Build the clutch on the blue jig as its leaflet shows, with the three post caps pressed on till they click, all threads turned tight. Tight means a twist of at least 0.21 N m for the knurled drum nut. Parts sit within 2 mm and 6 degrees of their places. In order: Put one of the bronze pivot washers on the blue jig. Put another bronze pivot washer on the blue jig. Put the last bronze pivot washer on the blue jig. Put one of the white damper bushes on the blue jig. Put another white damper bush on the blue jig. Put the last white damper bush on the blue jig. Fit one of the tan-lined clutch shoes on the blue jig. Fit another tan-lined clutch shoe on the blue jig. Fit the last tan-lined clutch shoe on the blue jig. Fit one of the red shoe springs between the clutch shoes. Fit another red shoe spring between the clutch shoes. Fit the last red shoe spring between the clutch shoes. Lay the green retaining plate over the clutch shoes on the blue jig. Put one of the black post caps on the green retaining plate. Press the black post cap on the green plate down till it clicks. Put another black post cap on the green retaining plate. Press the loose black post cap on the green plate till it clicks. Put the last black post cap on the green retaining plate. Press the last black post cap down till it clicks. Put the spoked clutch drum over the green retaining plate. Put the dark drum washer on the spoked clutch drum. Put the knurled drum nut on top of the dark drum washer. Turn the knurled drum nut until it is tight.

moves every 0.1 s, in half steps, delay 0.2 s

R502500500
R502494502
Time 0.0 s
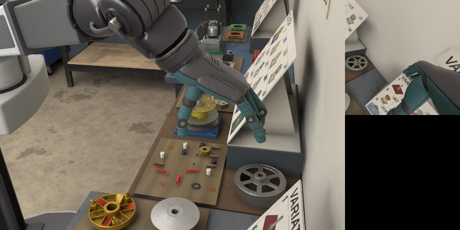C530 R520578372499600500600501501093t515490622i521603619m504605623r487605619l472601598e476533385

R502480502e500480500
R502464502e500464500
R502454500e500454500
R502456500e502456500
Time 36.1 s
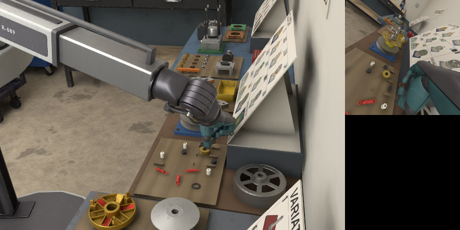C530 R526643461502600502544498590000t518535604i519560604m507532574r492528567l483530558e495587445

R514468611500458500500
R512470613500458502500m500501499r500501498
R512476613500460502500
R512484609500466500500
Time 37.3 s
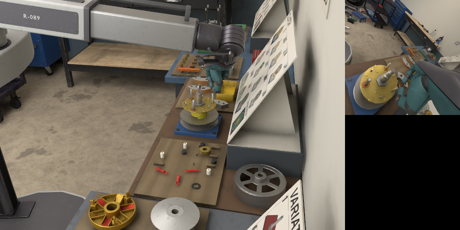C530 R532634518500600500478500598000t518535604i519560604m507532570r492529564l483531557e518579495

hold
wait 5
R500500498
R498500496
R497500494
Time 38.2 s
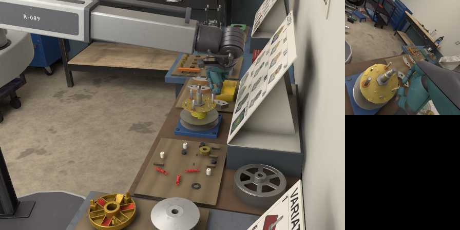C530 R532636518500600500478500598000t518535604i519560604m507532570r492529564l483531557e518580495

R497502494
R499504494
R500506496
R500510500
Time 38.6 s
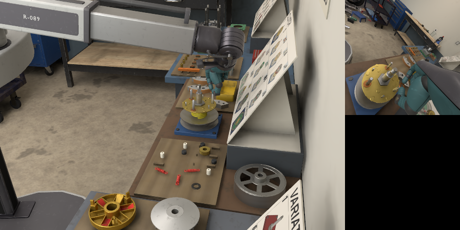C530 R532636518500600500478500598000t518535604i519560604m507532570r492529564l483531557e517581495

R500510500
R502510500
R502510500t501502498i501495498r500500498
R500510500t501501498i501496498m500500501r499500499l501500501
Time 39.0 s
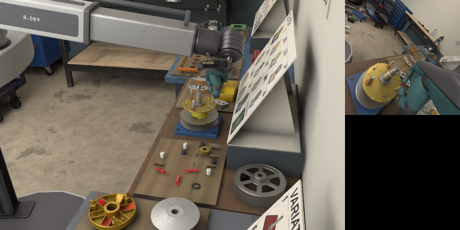C530 R531638517500600500478500598000t517535604i519560604m507532570r492529564l483531557e517582494

R500510498t500500499i500497499m500500503r499501500l501500503
R500510498i501497498m500501504r499501502l501500504
R500510498t500501499i501496498
R500510500t500500499i501497498m500501503
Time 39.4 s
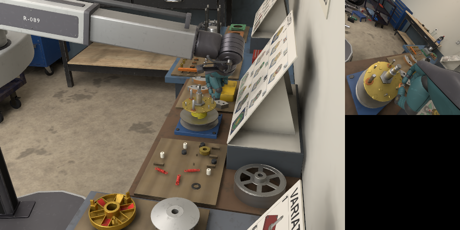C530 R532640517500600500478500598000t518535604i519560604m507532571r492529565l483531557e517584494

R500510500l501500502
R500510498m500500502r500499500l501500502
R500510498
R500510500
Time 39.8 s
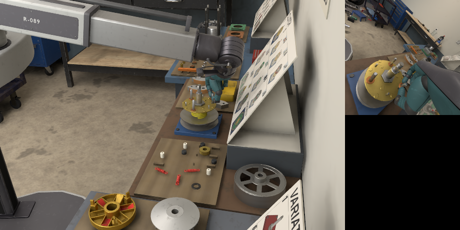C530 R532642517500600500478500598000t518534603i519560604m507533575r492530567l483531560e517586494

R502510500
R502510498t500502500i500496499r500501499l500500502
R500510498500500502500
R500508498
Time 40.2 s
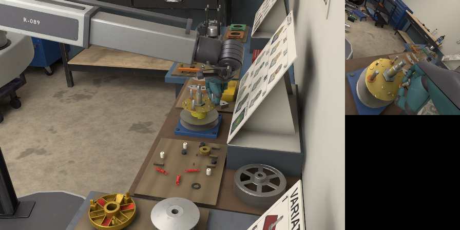C530 R532644517500600500478500598000t518534603i519560604m507533576r492529569l483531560e517588494

Rt500502499i501496498
Rt500503498i501495497m500500499r500500497l501500499
Rm500500497r500500496l501500498
Rt500504497i501494496m500499496l501500497
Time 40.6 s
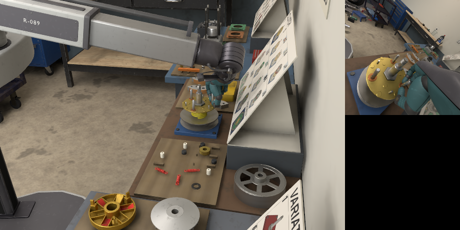C530 R532646517499600500478500598000t518534604i519560605m507533576r492530569l483531561e518589494

Rt500502498i500497498m500500499r500500499l501500500
Rt500499500i500500501m500500502r500500502l500500502
hold
Ri500501500
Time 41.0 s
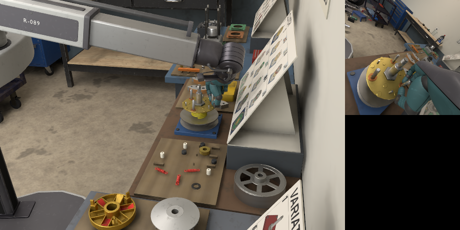C530 R532646517499600500478500598000t518535604i519560604m507533573r492530566l483531559e518590494

Rt500498500i500502500
Rt500498500
Rt500497500i499504501
Ri499504501
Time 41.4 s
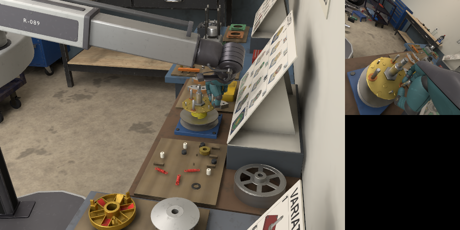C530 R532646517499600500478500598000t518533604i519561604m507533575r492530569l482531561e518590494

Ri499505501m500500501
hold
R500492500
R500476500i500502501
R500458500i500499500
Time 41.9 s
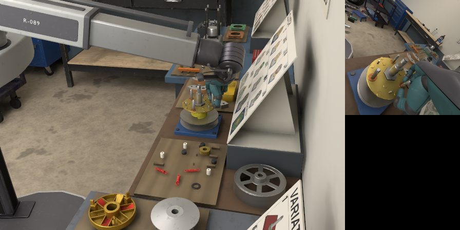C530 R532646517499600500478500598003t518531604i518565605m507533576r492530569l482531561e518589494

R502446500m500501503r500500502l500500502
R503456490500496500500m500502506r499500504l500500504
R507476473500492500500t500501500m500501503r499500505l500500505
R508496449500486500500m500501503r499500505l501500505
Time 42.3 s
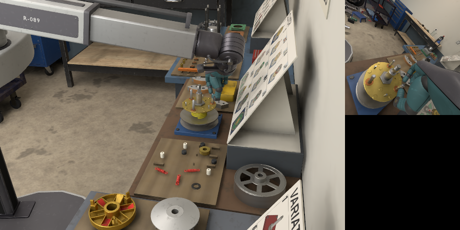C530 R532638517499600500478500598004t518530604i518566605m507533577r492530569l482530561e518582494

R501510425500478500500m499501503r500501503l501500504
R485524411500470500500r500501503l500501502
R462536408498462500500m500501503r500501502l500501502
R445548418498458500500m500501503r500501502l500501502
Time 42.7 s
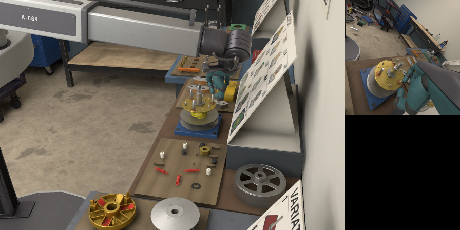C530 R532635507500600500468500595004t518531604i518565605m507534581r492530575l482530567e521581486

R434556440498458500500m500501503l500501502
R433560460498464502500m500501503l500501502
R440552471498472502500
R453542480498482500500
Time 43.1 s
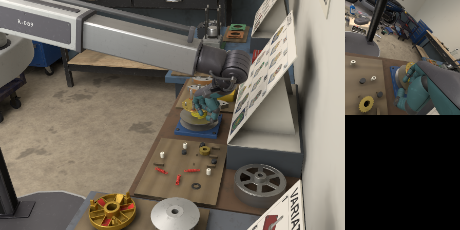C530 R521645490500600500441500581004t518531604i518565605m506535585r492531578l482531569e517589476

R468530488498488500500l500501501
R481520492
R491512495
R496508499500498500500
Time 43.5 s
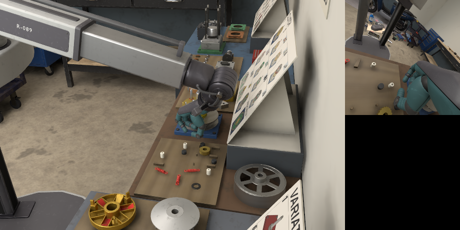C530 R511655485500600500429500571004t518531604i518565605m507536587r492531578l482532570e510597475

hold
R500500500
hold
hold
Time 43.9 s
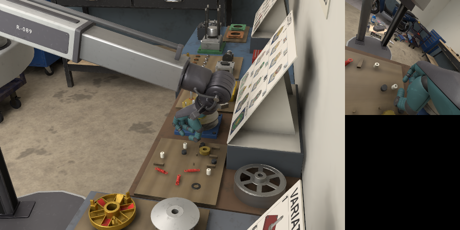C530 R509657484500600500428500570004t518531604i518565605m507536587r492531578l482532570e509599474

hold
R497510494
R493520491
R493524491
R495524493
R498520496
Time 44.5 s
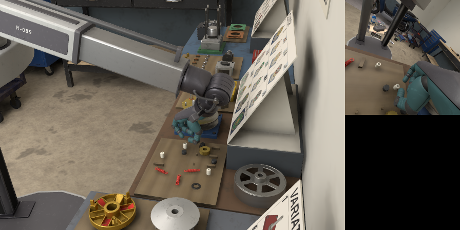C530 R508659484500600500428500570004t518531604i518565605m507536587r492531578l482532570e508601474

R500514498
R500510500
R500506500
hold
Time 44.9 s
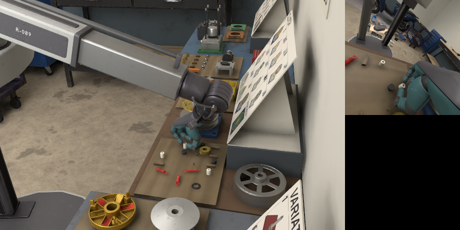C530 R508663483500600500428500570004t518531604i518565605m507536587r492531578l482532570e508604473

hold
Rt500501500i500498500
Rt500504500i501495499
Ri501495499
Rt500504500i501495499
Ri501495499
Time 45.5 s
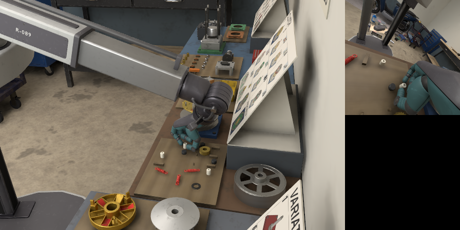C530 R508664483500600500428500570002t518532604i518563605m507536587r492531578l482532570e508605473

Rt500501500i500498499
Rt500499498i500498498m500500499r500500499
Rt500502497i500496497m500499496r500499496l501499497
Rt501504497m500498496l502499496
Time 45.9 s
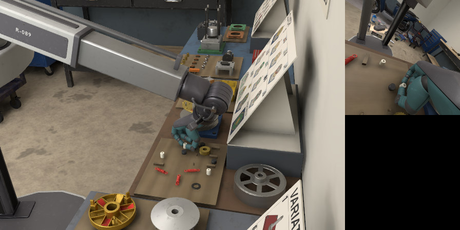C530 R508664483500600500428500570000t517535605i519559604m507536587r492531578l482532570e508605473

R500490498t501505498i501495498m500498496r500499496
R500476500t501505498i501495498m500498496r500499496l502500496
R503456506493498493500i501494498m500498496r500499496l501499496
R506440515486496486500m500499496r500499496
